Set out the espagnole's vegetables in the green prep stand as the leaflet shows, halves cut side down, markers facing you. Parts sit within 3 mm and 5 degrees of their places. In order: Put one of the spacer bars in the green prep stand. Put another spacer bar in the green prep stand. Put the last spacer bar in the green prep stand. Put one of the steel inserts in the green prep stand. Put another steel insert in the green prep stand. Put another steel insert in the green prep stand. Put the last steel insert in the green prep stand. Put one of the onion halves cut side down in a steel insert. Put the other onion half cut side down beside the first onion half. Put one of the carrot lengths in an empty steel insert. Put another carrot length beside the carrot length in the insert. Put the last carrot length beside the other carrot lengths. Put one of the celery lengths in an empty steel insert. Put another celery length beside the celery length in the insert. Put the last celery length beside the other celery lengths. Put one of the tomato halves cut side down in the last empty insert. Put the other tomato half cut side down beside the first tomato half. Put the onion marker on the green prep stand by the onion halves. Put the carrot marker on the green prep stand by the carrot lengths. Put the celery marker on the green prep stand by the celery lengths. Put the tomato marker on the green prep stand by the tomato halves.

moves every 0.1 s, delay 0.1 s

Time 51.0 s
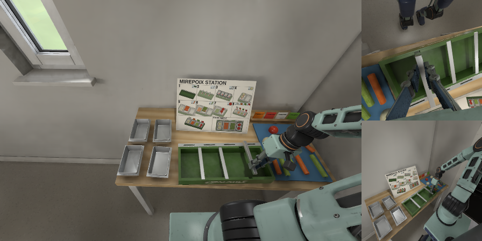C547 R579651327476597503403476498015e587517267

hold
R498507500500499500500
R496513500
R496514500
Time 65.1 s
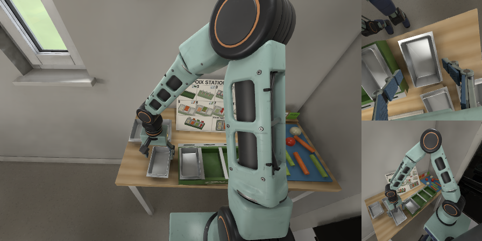C547 R474655341500600500400500507101e523518315

R500519500500499500500
R500515500
R500511500500500500500
R500506500
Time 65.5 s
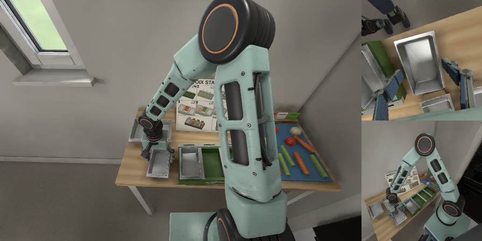C547 R474662341500600500400500506101e520522319

hold
hold
R500500500500500500477
R500500500
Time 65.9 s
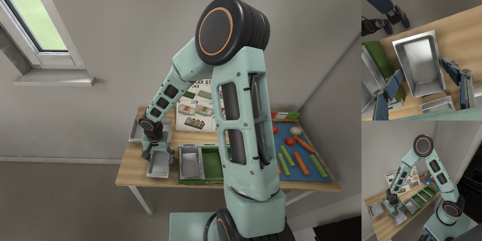C547 R474663341500600500400500507101e519522319

hold
hold
hold
hold
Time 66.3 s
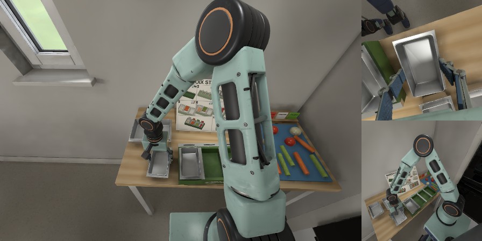C547 R474664341500600500400500507086e520522319

hold
hold
R501489499
R503478497
R510466490
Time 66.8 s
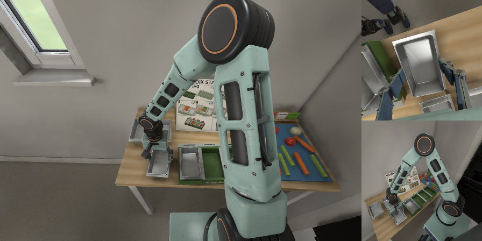C547 R474660340500600500400500507085e521521318

R519459483500499500500
R531462480500498500500
R543468481499498500500
R552478489499498500500
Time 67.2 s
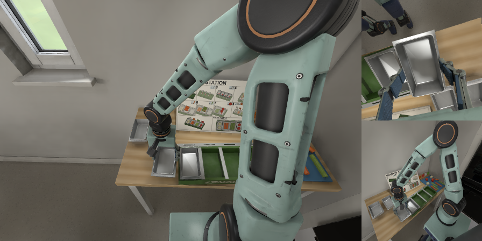C547 R485644333499600501400499505085e530509302

R558486498499498499500
R560492504499497499500e516492474
R560496508e515496482
R560500510500498499500e514499490
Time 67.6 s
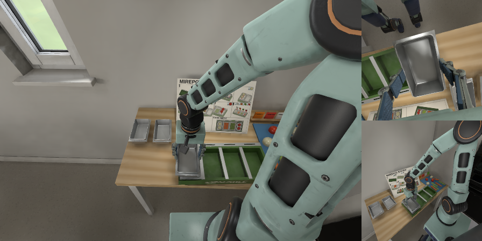C547 R513639334499600500400499501085e540502283

R557504510500498499500e517502498
R548511509
R538518508500499499500
R521520504
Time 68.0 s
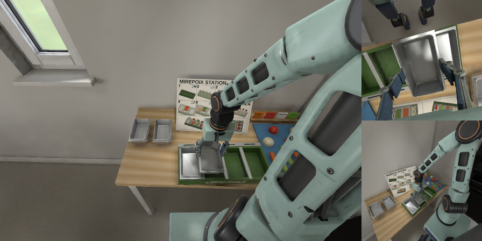C547 R533642337499600499400499499085e547503284

R508518502
R501511500
hold
hold
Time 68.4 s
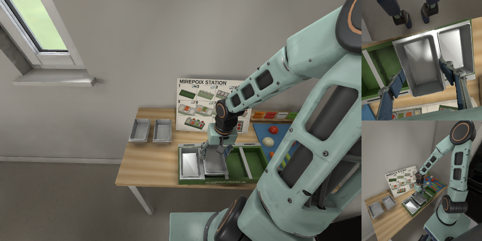C547 R537649338500600499400500498085e552507291

hold
R500505500
R501511500499500500500
R501517500
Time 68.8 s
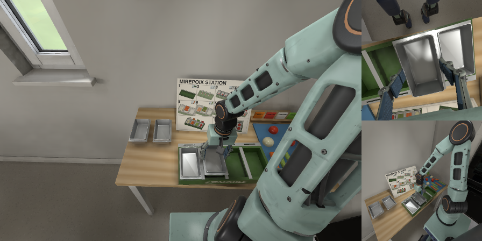C547 R537650338500600499400500498085e552507292

R500521500
R499518500
R500512500
R500506499
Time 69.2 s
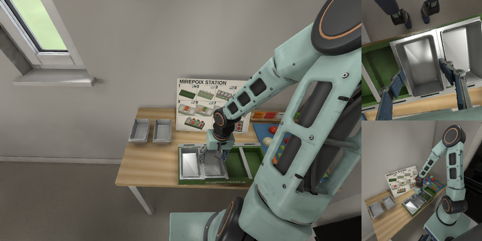C547 R537658338500600498400500498085e554511300

hold
hold
hold
R501499501
R501500501500500500510
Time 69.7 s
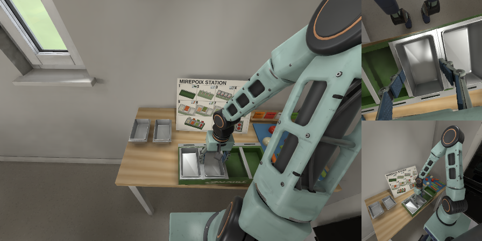C547 R537659338500600499400500498085e553512302

R500500500500500500504
R500498500
R500491500
R499484501500500500516
